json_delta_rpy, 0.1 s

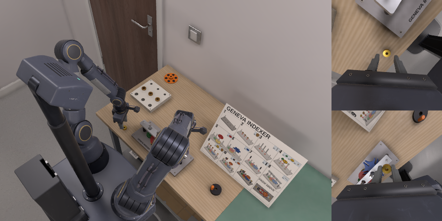R 380 -136 166, 1 0 -100, -64 -77 -1, 25. L 314 229 50, 0 0 -100, -86 -51 0, 42. Base. Camera -132 -559 1292, 43 44 -79, 72 -69 0

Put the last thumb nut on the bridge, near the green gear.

{"right": {"position": {"x": 0.1, "y": -0.2, "z": -4.9}, "grip": 0.01}}
